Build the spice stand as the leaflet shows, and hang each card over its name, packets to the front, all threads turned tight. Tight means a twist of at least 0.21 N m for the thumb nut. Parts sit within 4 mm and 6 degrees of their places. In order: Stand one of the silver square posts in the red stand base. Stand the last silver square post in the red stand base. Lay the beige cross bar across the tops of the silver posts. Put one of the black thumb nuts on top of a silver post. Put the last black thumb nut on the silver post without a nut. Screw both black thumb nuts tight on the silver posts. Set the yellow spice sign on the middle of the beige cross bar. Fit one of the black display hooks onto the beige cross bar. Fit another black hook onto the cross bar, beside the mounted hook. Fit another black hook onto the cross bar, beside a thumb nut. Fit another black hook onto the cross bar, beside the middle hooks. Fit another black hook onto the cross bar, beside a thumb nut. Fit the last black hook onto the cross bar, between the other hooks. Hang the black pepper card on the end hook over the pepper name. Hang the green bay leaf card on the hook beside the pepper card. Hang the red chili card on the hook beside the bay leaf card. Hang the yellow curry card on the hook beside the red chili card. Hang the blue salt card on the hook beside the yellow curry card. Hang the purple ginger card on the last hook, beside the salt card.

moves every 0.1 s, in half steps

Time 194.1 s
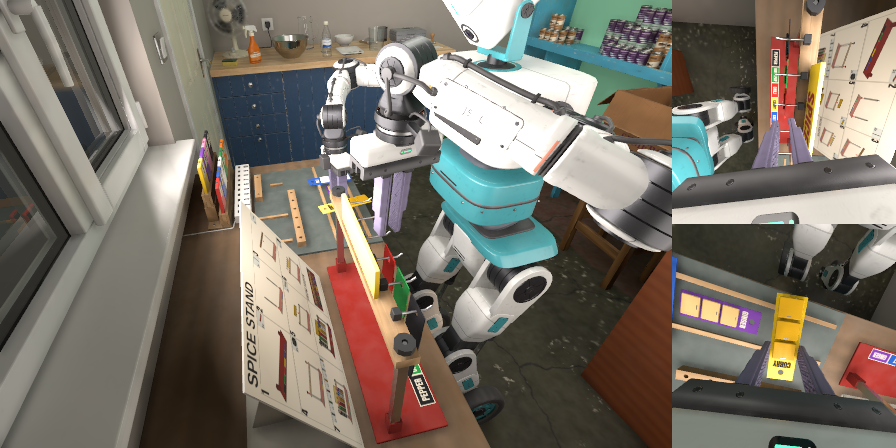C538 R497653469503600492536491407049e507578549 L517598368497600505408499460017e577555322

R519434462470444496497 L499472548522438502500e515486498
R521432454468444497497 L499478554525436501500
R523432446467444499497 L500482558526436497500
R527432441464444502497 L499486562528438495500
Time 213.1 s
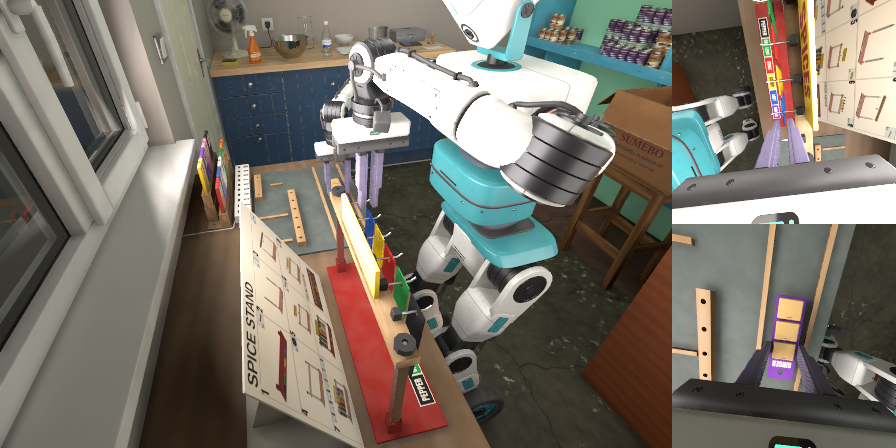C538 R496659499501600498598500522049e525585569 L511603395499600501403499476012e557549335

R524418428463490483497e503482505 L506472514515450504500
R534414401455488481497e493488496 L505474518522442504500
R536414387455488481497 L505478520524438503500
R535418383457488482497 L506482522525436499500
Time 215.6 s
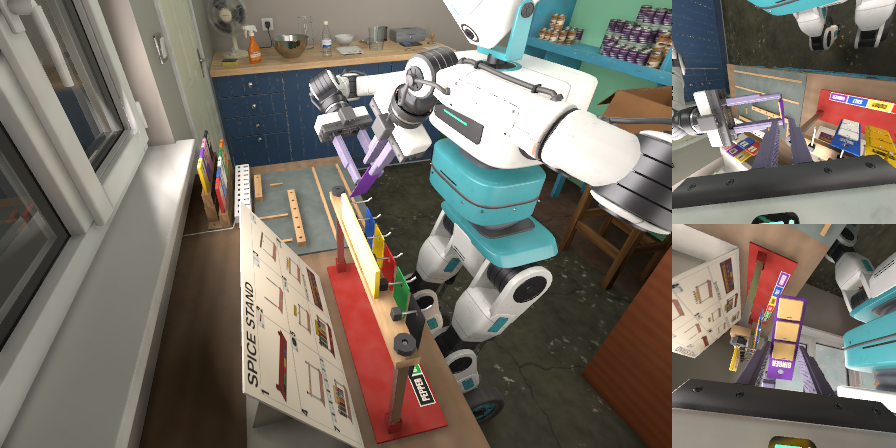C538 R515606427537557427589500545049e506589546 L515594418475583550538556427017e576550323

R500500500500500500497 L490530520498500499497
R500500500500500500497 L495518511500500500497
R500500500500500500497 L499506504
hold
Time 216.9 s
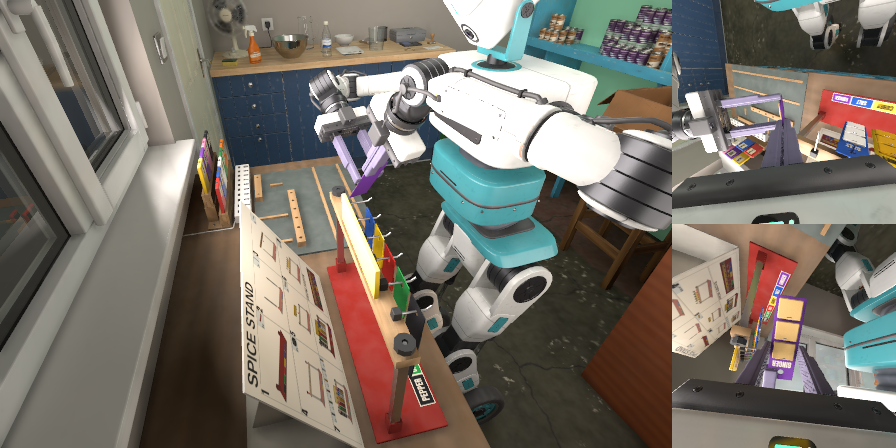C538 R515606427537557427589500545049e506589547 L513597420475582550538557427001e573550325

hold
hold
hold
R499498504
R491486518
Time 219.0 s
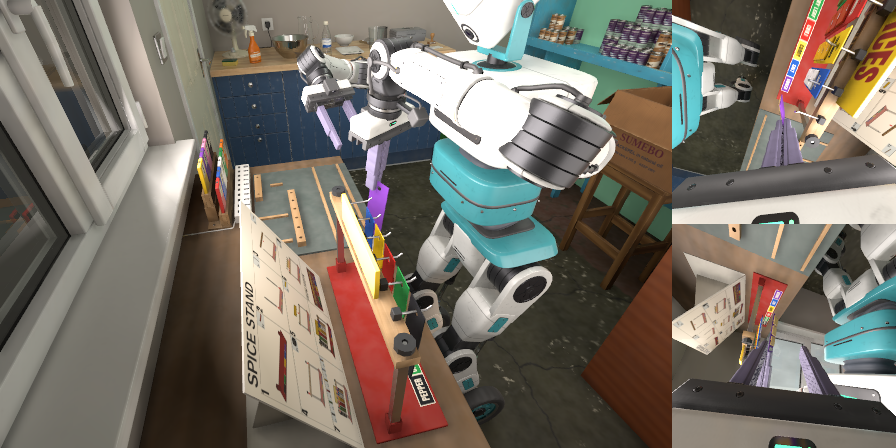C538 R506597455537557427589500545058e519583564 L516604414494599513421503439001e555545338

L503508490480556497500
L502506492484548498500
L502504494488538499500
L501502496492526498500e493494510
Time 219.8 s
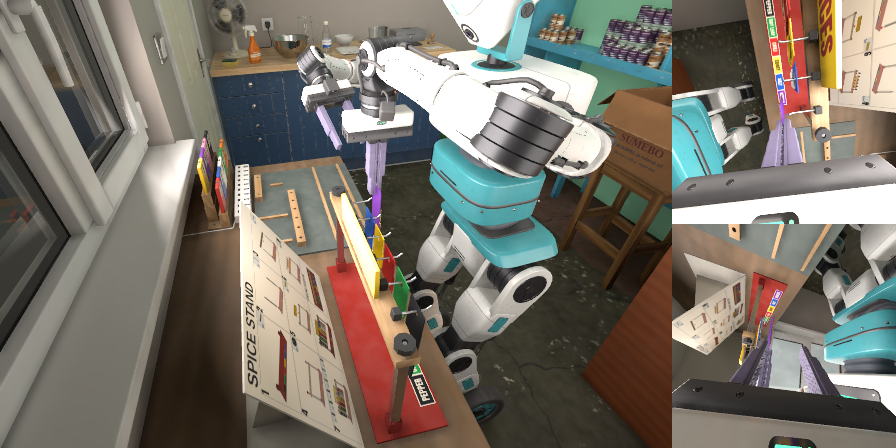C538 R506597455537557427589500545058e519583564 L516605411500600500402500478001e550545344

L480516497500502500500
L476518495
L476514495
L476510495
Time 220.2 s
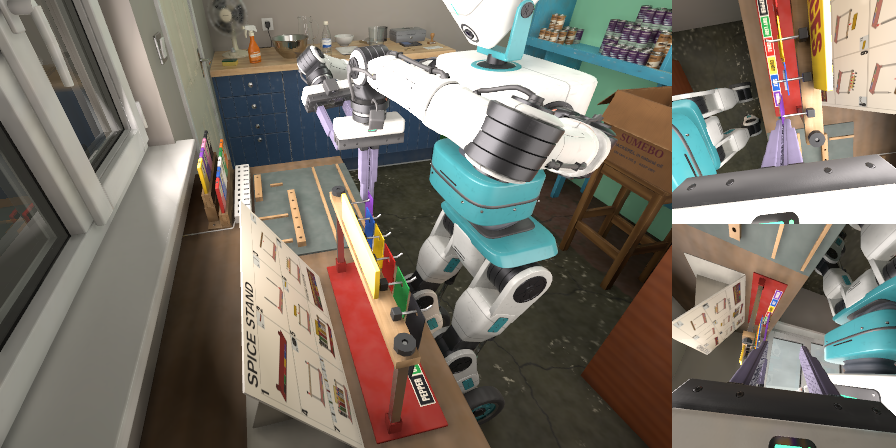C538 R506597455537557427589500545058e519583564 L512608411500600500402500479001e548547344

L477506494
L485508496500500500500
L494508498500500500511
L500506500
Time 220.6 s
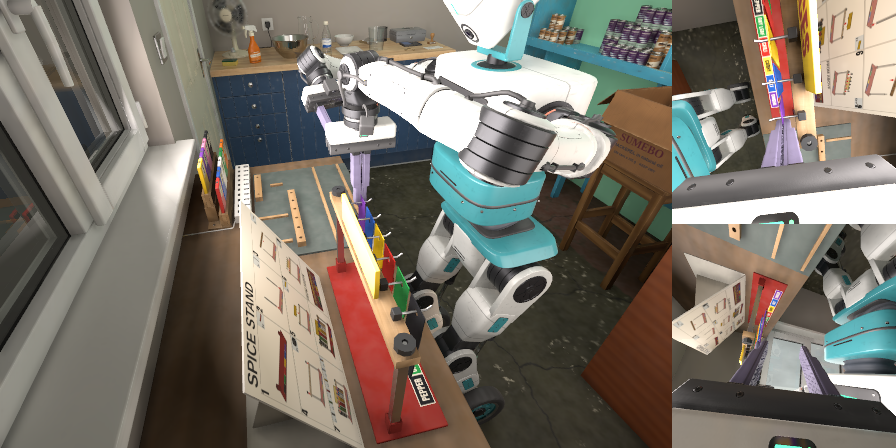C538 R506597455537557427589500545058e519583564 L508610410500600500402500479001e547549345

hold
hold
L500500500
hold
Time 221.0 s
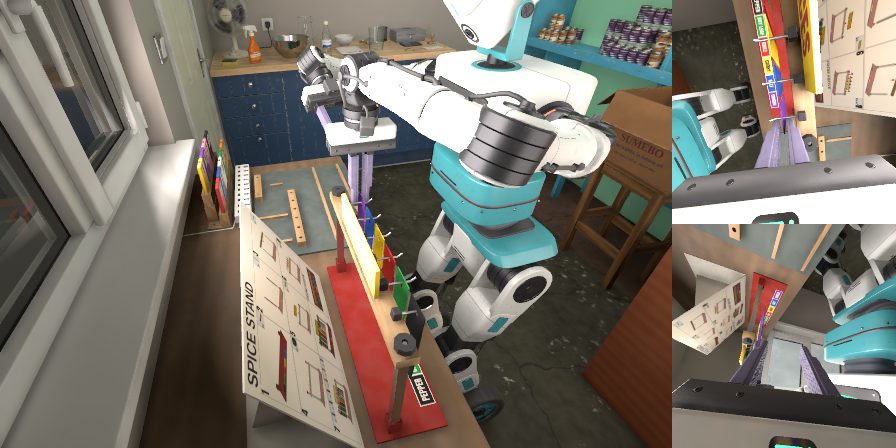C538 R506597455537557427589500545058e519583564 L508611410500600500402500479012e547549345

L500496500
L501472498
L505446495500500500505
L522430481e526468491
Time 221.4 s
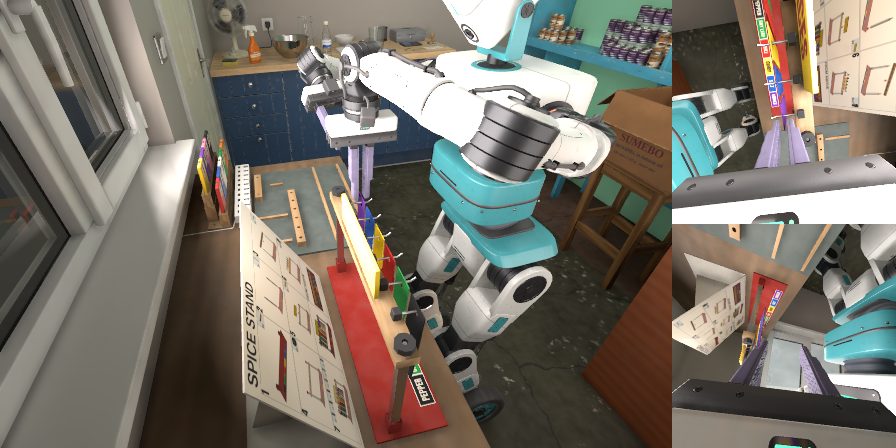C538 R506597455537557427589500545058e519583564 L509606409500600500402500479012e548547345

L537426465500500500514e542466476
L546424455
L546430453501500498504
L537448463
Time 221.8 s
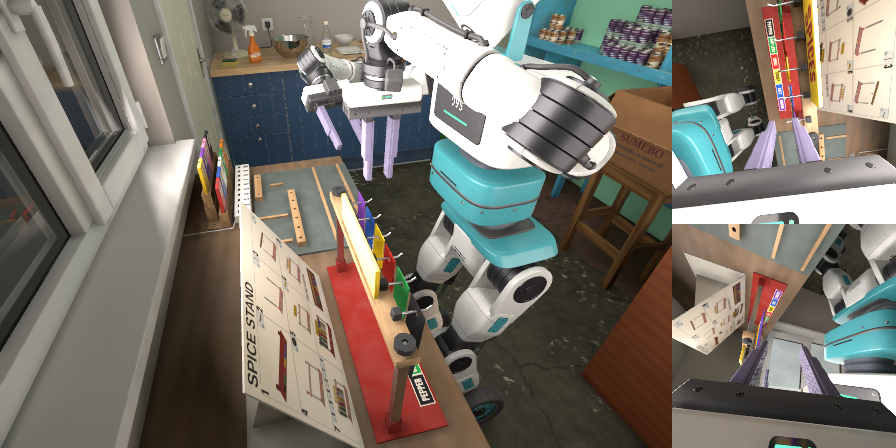C538 R506597455537557427589500545058e519584564 L517590402499600501402500479030e558541339

L525466476
L513482489498500499500
hold
hold
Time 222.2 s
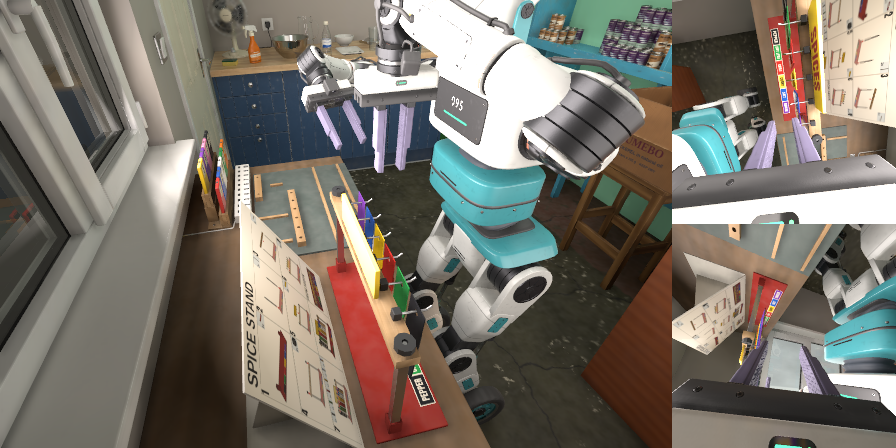C538 R506597455537557427589500545058e519584564 L521584397500600500402500479030e561540337

hold
hold
hold
hold
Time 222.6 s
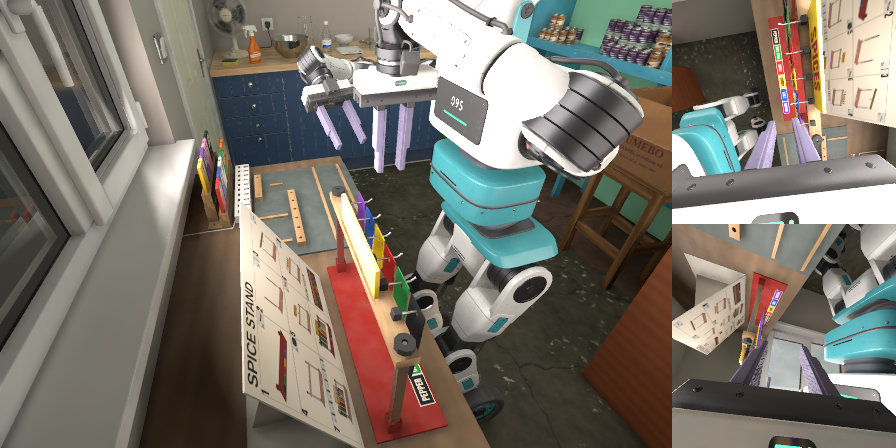C538 R506597455537557427589500545058e519584564 L521584397500600500402500479030e561540337

hold
hold
hold
hold
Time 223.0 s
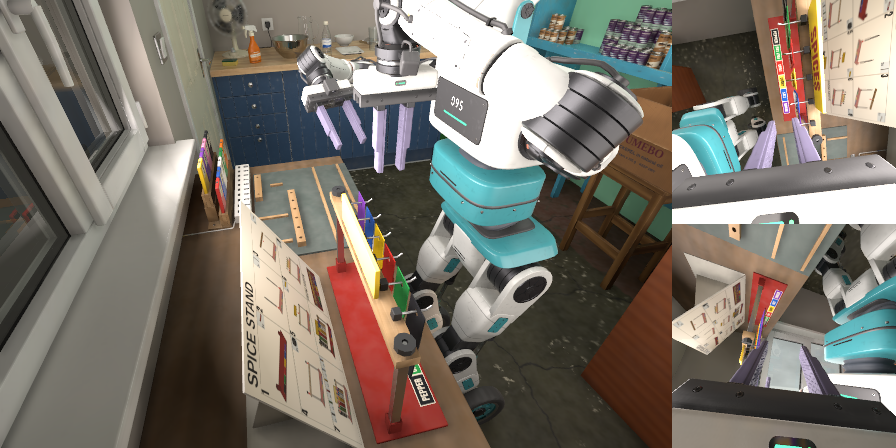C538 R506597455537557427589500545058e519584564 L521584397500600500402500479030e561540337

done
